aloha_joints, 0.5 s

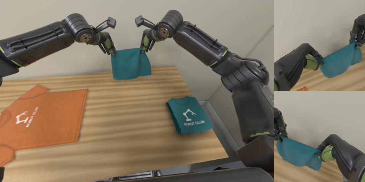R joints 82 31 -64 89 53 -70 58, 633 -82 295, 17 30 -94, 98 1 18, 2, tips 13 36 125, 18 54 126, 4 54 126, -13 47 122, -27 49 110. L joints 97 33 -87 90 62 -59 70, 627 70 293, 16 -31 -94, -99 0 -17, 3, tips 15 -35 125, 21 -52 126, 4 -52 126, -13 -47 121, -28 -49 109. Torso joints 428. Base. Head -5 50. Camera 101 -7 592, 64 -6 -77, -9 -100 0
[1.689, 0.583, -1.518, 1.570, 1.082, -1.022, 1.215, 0.03, 0.015, -0.035, 0.125, 0.021, -0.052, 0.126, 0.004, -0.052, 0.126, -0.013, -0.047, 0.121, -0.028, -0.049, 0.109, 1.426, 0.542, -1.119, 1.551, 0.926, -1.218, 1.019, 0.03, 0.013, 0.036, 0.125, 0.018, 0.054, 0.126, 0.004, 0.054, 0.126, -0.013, 0.047, 0.122, -0.027, 0.049, 0.110, 0.428, 0.000, 0.000, 0.000, -0.088, 0.872]

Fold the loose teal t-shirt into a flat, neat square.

[1.689, 0.583, -1.518, 1.570, 1.082, -1.023, 1.214, 0.00, 0.017, -0.061, 0.116, 0.020, -0.037, 0.120, 0.005, -0.045, 0.122, -0.013, -0.046, 0.121, -0.027, -0.049, 0.109, 1.426, 0.542, -1.119, 1.551, 0.926, -1.219, 1.019, 0.00, 0.017, 0.059, 0.116, 0.019, 0.038, 0.120, 0.005, 0.048, 0.123, -0.013, 0.047, 0.122, -0.027, 0.050, 0.109, 0.428, 0.000, 0.000, 0.000, -0.090, 0.872]
